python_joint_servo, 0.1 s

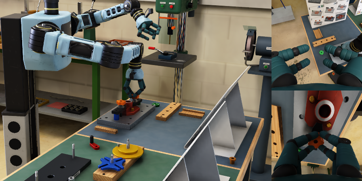R joints 79 6 -92 85 -101 86 86, 425 57 86, 0 -1 -100, -99 12 0, 1, tips 20 -3 124, 19 14 130, -19 11 129, -19 -13 129. L joints 68 80 -49 119 -82 61 -92, 509 237 332, 56 -49 -67, -65 -76 0, 29, tips 19 23 109, 19 -23 109, -19 -23 109, -19 22 109. Torso joints 780. Base. Camera 510 -1755 655, -4 96 -29, 100 5 3
right.servo_j([1.383, 0.098, -1.613, 1.475, -1.758, 1.498, 1.508])
right.gripper.move(0.001)
right.move_thumb(0.020, -0.003, 0.124)
right.move_index(0.019, 0.014, 0.130)
right.move_middle(-0.019, 0.011, 0.129)
right.move_ring(-0.019, -0.013, 0.129)
left.servo_j([1.191, 1.389, -0.860, 2.075, -1.436, 1.060, -1.608])
left.gripper.move(0.029)
left.move_thumb(0.019, 0.023, 0.109)
left.move_index(0.019, -0.023, 0.109)
left.move_middle(-0.019, -0.023, 0.109)
left.move_ring(-0.019, 0.022, 0.109)
torso.move(0.780)
base.move(0.000, 0.000, 0.000)

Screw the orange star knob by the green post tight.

right.servo_j([1.352, 0.097, -1.579, 1.463, -1.786, 1.518, 2.155])
right.gripper.move(0.000)
right.move_thumb(0.019, -0.010, 0.128)
right.move_index(0.019, 0.002, 0.125)
right.move_middle(-0.019, 0.002, 0.125)
right.move_ring(-0.019, -0.002, 0.124)
left.servo_j([1.192, 1.385, -0.861, 2.071, -1.437, 1.061, -1.608])
left.move_thumb(0.019, 0.022, 0.109)
